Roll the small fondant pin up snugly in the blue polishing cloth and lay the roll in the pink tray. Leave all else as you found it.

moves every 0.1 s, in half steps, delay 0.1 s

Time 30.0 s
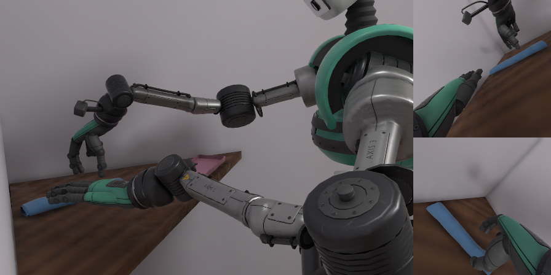C512 R426572492501600500415501553062t515508624i524585625m506585625r490540566l479539559e520539527 L448582431456588519581548468029t555396575i527357597m505347602r482355597l460377585e538546346

R472498465501506503500 L525492458500496500500
hold
R497500503
hold
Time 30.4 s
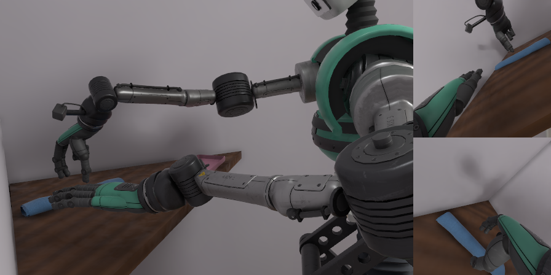C512 R421572486500600501417500556062t515508624i524585625m506585625r490540566l479539559e517530512 L452581423456588519582548470029t555396575i527357597m505347602r482355597l460377585e543533339

hold
hold
hold
L503500499
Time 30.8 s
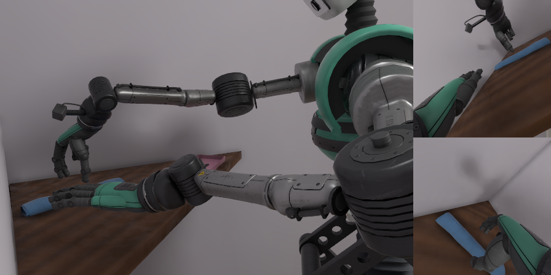C512 R421572486500600501417500556062t515508624i524585625m506585625r490540566l479539559e517530513 L452581423456588519582548470029t555396575i527357597m505347602r482355597l460377585e543533339

R501500498
hold
hold
hold
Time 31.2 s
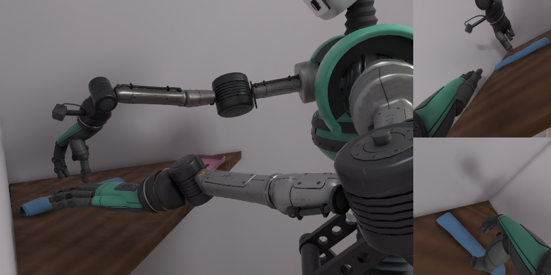C512 R421572486500600501417500556062t515508624i524585625m506585625r490540566l479539559e517530512 L452581423456588519582548470029t555396575i527357597m505347602r482355597l460377585e544532339

R502510501500512500500t500503500i500496500m500497500
R502520501500524500500t500508500e499484464
R500528500500526500500t500503500i500498500m500498500e501480454
R500526500500520500500t500506500i500497500m500497500e504486457
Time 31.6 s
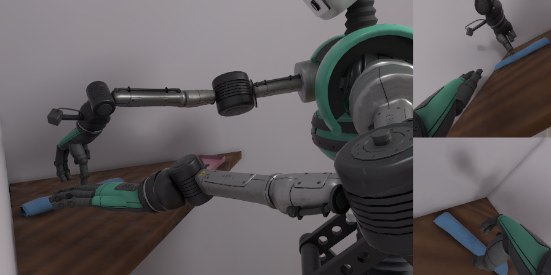C512 R421575486500600500423500564054t515513624i524582625m506583625r490540566l479539559e517529509 L452581423456588519582548470029t555396575i527357597m505347602r482355597l460377585e544532339

R500530500500512500500t500498500i500499500m500499500e506498468
R502532501i500501500e504502482 L500498500
R499534502i500501500e506506487
R500530500t500499500e506506487
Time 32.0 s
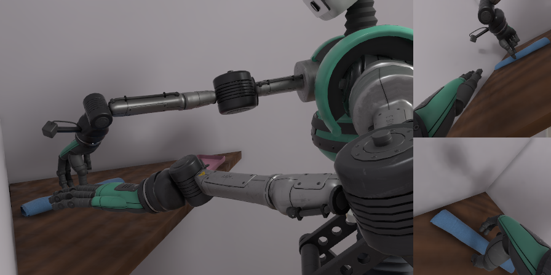C512 R421582486500600500428500570054t515512624i524582625m506581625r490540566l479539559e518527501 L452581423456588519582548470029t555396575i527357597m505347602r482355597l460377585e543532339

R500520500e505506491
R500506500e505502497
Re502500501
hold
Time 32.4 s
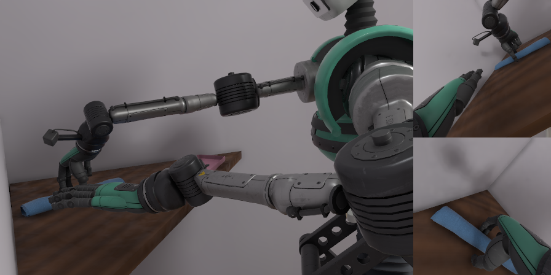C512 R421585486500600500428500570055t515512624i524582625m506582625r490540566l479539559e518528500 L452581423456588519582548470029t555396575i527357597m505347602r482355597l460377585e543532339

hold
Rt500503500i500497500m500497500
Rt500505500i500495500m500495500
Rt500505500i500495500
Rt500504500i500495500m500495500
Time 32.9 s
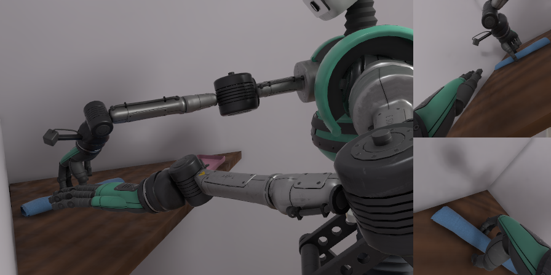C512 R421585486500600500428500570049t515514624i524579625m506579625r490540566l479539559e518528500 L452581423456588519582548470029t555396575i527357597m505347602r482355597l460377585e543532339

Rt500504500i500495500m500495500
Rt500504500i500495500m500495500
Rt500504500i500495500m500495500
Rt500504500i500495500m500495500
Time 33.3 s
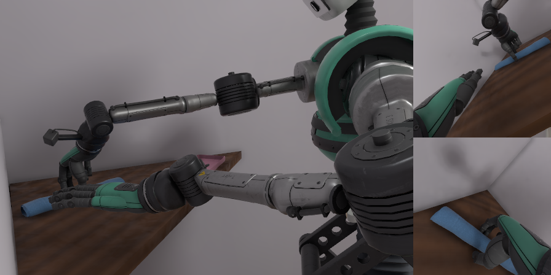C512 R421585486500600500428500570038t515519624i524573625m506573625r490540566l479539559e518528500 L452581423456588519582548470029t555396575i527357597m505347602r482355597l460377585e543532339

Rt500504500i500495500m500495500
Rt500504500i500495500m500495500
Rt500504500i500495500m500495500
Rt500505500i500495500m500495500
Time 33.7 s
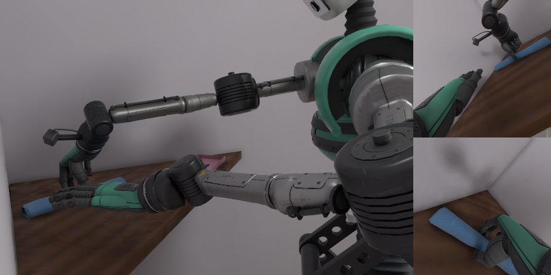C512 R421585486500600500428500570027t515524624i524566625m506566625r490540566l479539559e518528500 L452581423456588519582548470029t555396575i527357597m505347602r482355597l460377585e543532339

Rt500505500i500494500m500495500
Rt500504500i500493500m500494500
Rt500502499i499492499m500493499
Rt500503499i499491499m500492499
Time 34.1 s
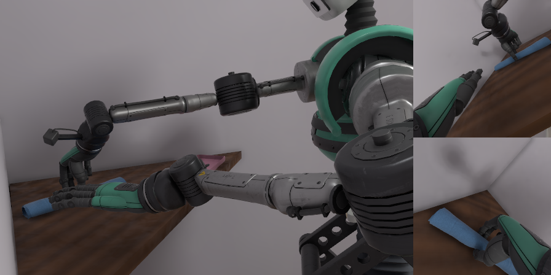C512 R421585486500600500428500570025t515523625i525563627m506563627r490540566l479539559e518528500 L452581423456588519582548470029t555396575i527357597m505347602r482355597l460377585e543532339

Ri499496499m500492499
Rm500492499
Rt501510498i499494498m500495497
Rt501518496i499490497m499492495r500500498l500500498
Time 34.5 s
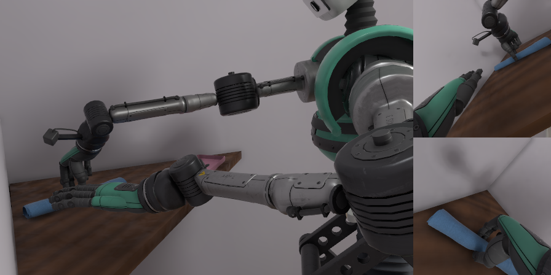C512 R421585486500600500428500570025t515520625i524560626m507559628r490540566l479539559e518528500 L452581423456588519582548470029t555396575i527357597m505347602r482355597l460377585e543532339

Rt502526494i498487496m499489494r500500497l501500497
Rt502526493i497486495m499488494
Rr500500497l501501498
Rr500500497l501501498
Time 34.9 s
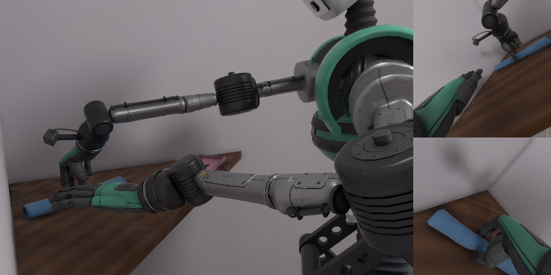C512 R421585486500600500428500570023t514521625i524559626m507560627r490540563l479539556e518528500 L452581423456588519582548470029t555396575i527357597m505347602r482355597l460377585e543532339

Rl500500498
Rr500500497l500500498
Rl500500498
Rr500501497l500501498
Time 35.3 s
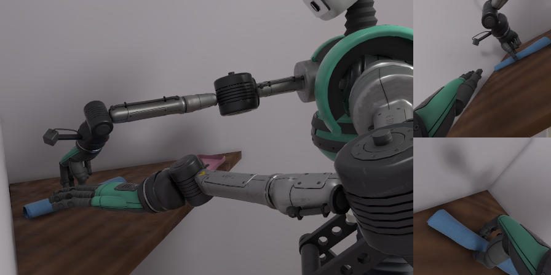C512 R421585486500600500428500570023t514521625i524559626m507560627r491540559l479540553e518528500 L452581423456588519582548470029t555396575i527357597m505347602r482355597l460377585e543532339

hold
Rl500501499
R499500502r499501499l500501499
hold
Rr499501499
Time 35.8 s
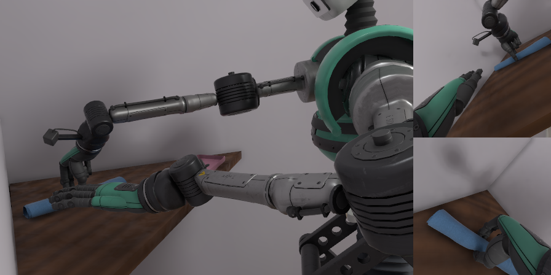C512 R421585486500600500428500570023t514521625i524559626m507560627r490541557l479541551e518528500 L452581423456588519582548470029t555396575i527357597m505347602r482355597l460377585e543532339

Rr500502499
hold
R500486500
R500458500
R501436503t503526493
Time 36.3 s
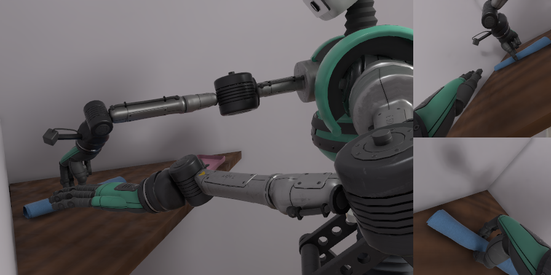C512 R421584486501600500428500570023t514521625i524558626m507560626r490543556l478542551e518528500 L452581423456588519582548470029t555396575i527357597m505347602r482355597l460377585e543532339

R508434509
R520450517500498500500
R533470532500494500500e500506608
R545486547498490499500e506512622
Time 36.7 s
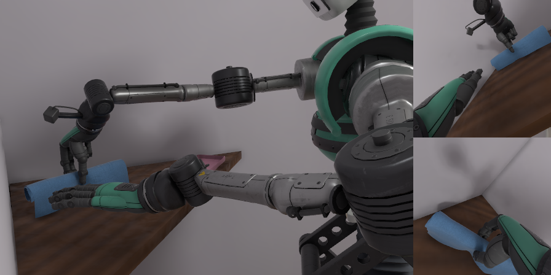C512 R422572487500600501428500569023t514521625i524558626m507560626r490543556l478542551e516525511 L452581423456588519582548470029t555396575i527357597m505347602r482355597l460377585e543532339

R558494560498488499500
R573500571499486497500
R583502579501486498500
R587504582501484498500
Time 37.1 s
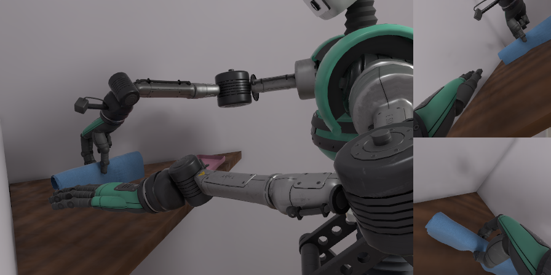C512 R434570499499600500423499563023t514521625i524558626m507560626r490543556l478542551e520529537 L452581423456588519582548470029t555396575i527357597m505347602r482355597l460377585e544532339

R585504581499484497500e567508615
R585504581499484497500
R583504580501484498500
R583502580501484498500
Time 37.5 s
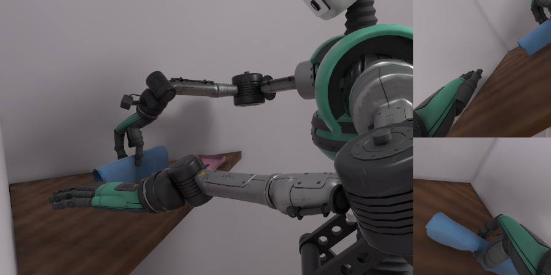C512 R451571515499600500416499555023t514521625i524558626m507560626r490543556l478542551e534531562 L452581423456588519582548470029t555396575i527357597m505347602r482355597l460377585e544532339

R583502580499486497500
R585502581499486497500
R585504581501484498500e615476566
R583502580501484498500
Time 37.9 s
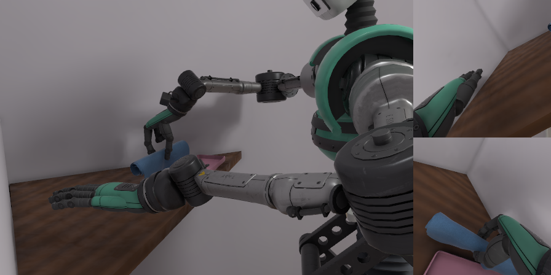C512 R468572532500600500411500545023t514521625i524558626m507560626r490543556l478542551e554531579 L452581423456588519582548470029t555396575i527357597m505347602r482355597l460377585e544532339

R563502559499488497500
R531500527
R504498506500500500500
hold
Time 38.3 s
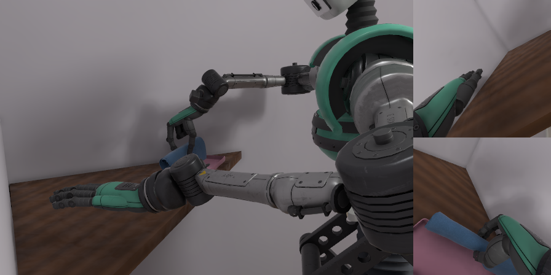C512 R481572544500600500407500538023t514521625i524558626m507559626r490543556l478542551e573526586 L453581423456588519582548470029t555396575i527357597m505347602r482355597l460377585e544532339

R498500499
hold
hold
hold
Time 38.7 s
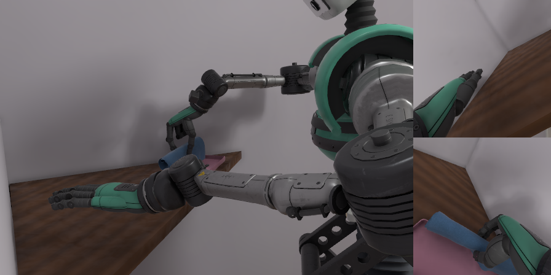C512 R481572544500600500408500538023t514521625i524558626m507559626r490543556l478542551e573526586 L452581423456588519582548470029t555396575i527357597m505347602r482355597l460377585e544532339

hold
hold
hold
hold
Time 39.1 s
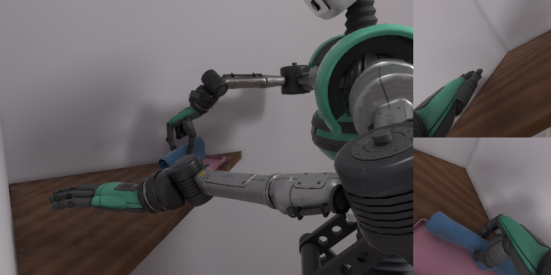C512 R481572544500600500408500538023t514521625i524558626m507559626r490543556l478542551e573526586 L452581423456588519582548470029t555396575i527357597m505347602r482355597l460377585e544532339

hold
hold
hold
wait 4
R505518497
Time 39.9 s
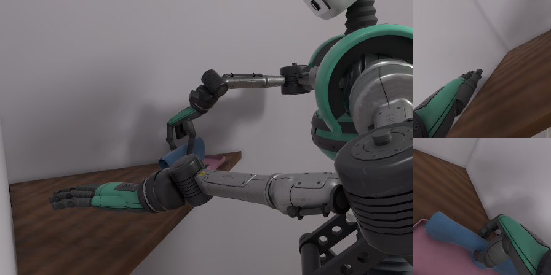C512 R481572544500600500408500538023t514521625i524558626m507559626r490543556l478542551e573526586 L452581423456588519582548470029t555396575i527357597m505347602r482355597l460377585e544532339

R509536497
R516538495
R522524492
R526516492
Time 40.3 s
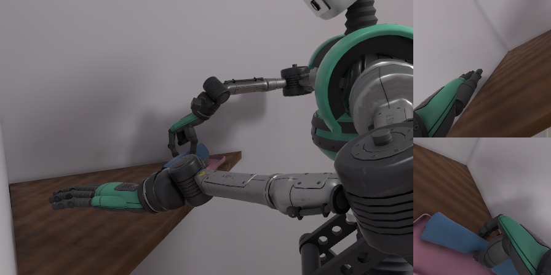C512 R482578543500600500408500538023t514521625i524558626m507560626r490543556l478542551e574528586 L452581423456588519582548470029t555396575i527357597m505347602r482355597l460377585e544532339

R528512491
R526512492
R522512492
R519512494
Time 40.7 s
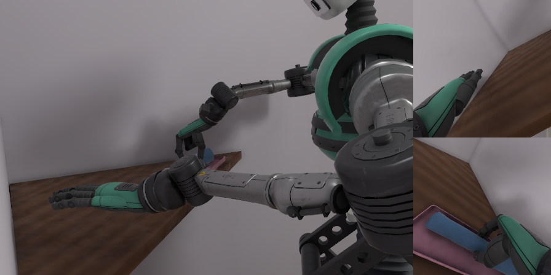C512 R488581542500600500408500538023t514521625i524558626m507559626r490543556l478542551e577528587 L452581423456588519582548470029t555396575i527357597m505347602r482355597l460377585e544532339

R519510494
R512506496
hold
hold
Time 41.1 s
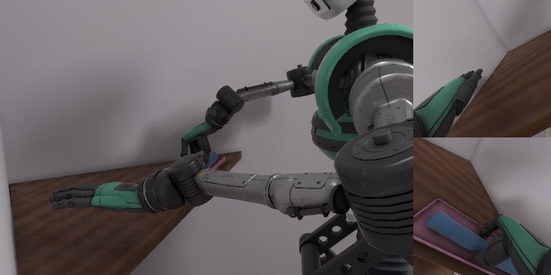C512 R491583540500600500408500538023t514521625i524558626m507560626r490543556l478542551e579528587 L452581423456588519582548470029t555396575i527357597m505347602r482355597l460377585e544532339

hold
R500500500t503523494i498490496m498490495r500499501
Rt502511498i499503499m499502498r500498503l501498502
Rt501497499i501517500m500512499r500499505l501498506
Rt501492500i501519500m500516499r500499505l500499505
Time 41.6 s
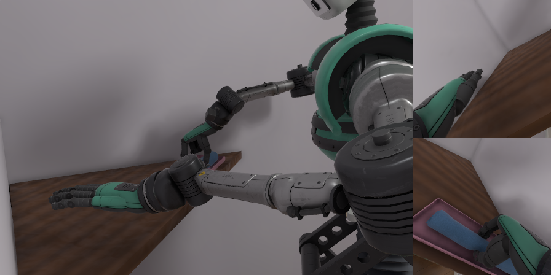C512 R491584540500600500408500538024t514522625i524560626m506561626r490542557l479541552e579528587 L452581423456588519582548470029t555396575i527357597m505347602r482355597l460377585e544532339

Rt500488500i500517499m500518499l500499503
Rt500493500i499508499m500510500r500500502l500500502
Rt500498500r500500502
Rl500500502
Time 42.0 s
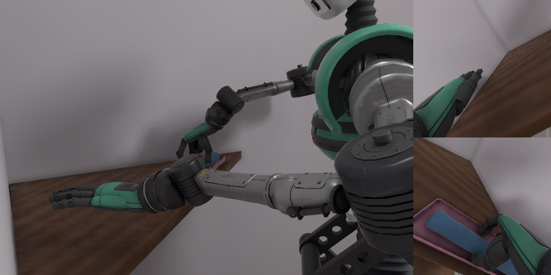C512 R491584540500600500408500538053t515513624i524581625m507581625r490541563l479539557e579528587 L452581423456588519582548470029t555396575i527357597m505347602r482355597l460377585e544532339

Ri500499500r500500502
hold
Rl501500501
Rr500499501
hold
Rr500499501
hold
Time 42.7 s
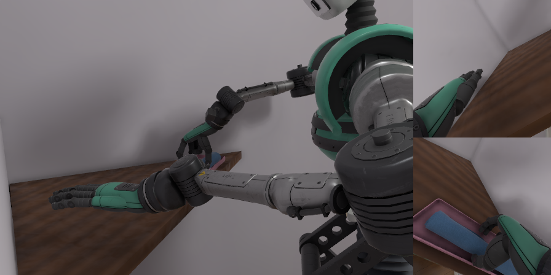C512 R491584540500600500408500538052t515513624i524580625m507581625r490540566l479539560e579528587 L452581423456588519582548470029t555396575i527357597m505347602r482355597l460377585e544532339

hold
R500488500
R500466500
R500450500
R502444501
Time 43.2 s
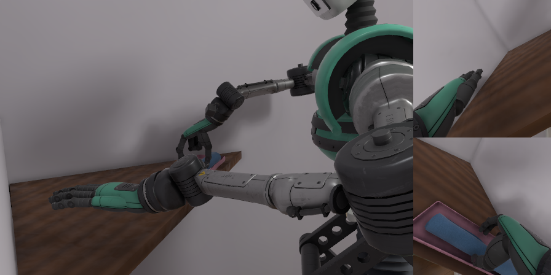C512 R491579540500600500408500538052t515513624i524580625m507581625r490540566l479539560e579527587 L452581423456588519582548470029t555396575i527357597m505347602r482355597l460377585e544532339

R504440499
R509432497
R513426494
R517422493
